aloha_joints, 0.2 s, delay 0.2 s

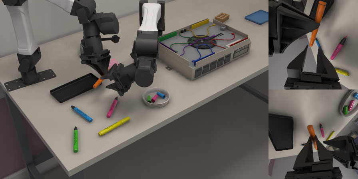R joints 47 -1 113 56 111 99, 294 -77 87, 39 -10 -92, 76 60 25, 14. L joints 37 62 33 77 31 -4, 359 -102 98, -46 -73 -50, 45 30 -84, 34. Camera 1299 -520 822, -70 39 -60, 50 86 -2
[0.639, 1.083, 0.581, 1.352, 0.534, -0.072, 0.45, 0.822, -0.010, 1.979, 0.971, 1.934, 1.724, 0.18]

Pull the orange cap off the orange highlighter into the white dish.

[0.698, 1.073, 0.692, 1.214, 0.528, -0.005, 0.45, 0.822, -0.010, 1.979, 0.971, 1.934, 1.724, 0.05]
